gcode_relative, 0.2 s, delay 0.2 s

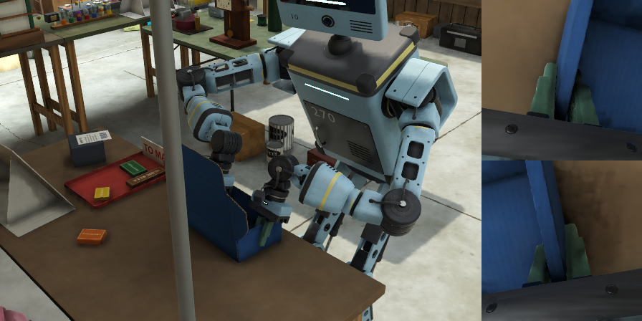R 534 -123 22, 41 0 -91, 0 -100 0, 9. L 536 111 37, 43 0 -90, 0 -100 1, 13. Base. Camera 1366 1025 956, -57 -67 -48, -76 65 -2

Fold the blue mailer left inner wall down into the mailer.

T1 G91 G1 X0.0 Y0.0 Z0.0 A0.0 B0.0 C0.0 S0.0
T2 G91 G1 X0.0 Y0.0 Z0.0 A0.0 B0.0 C0.0 S7.5
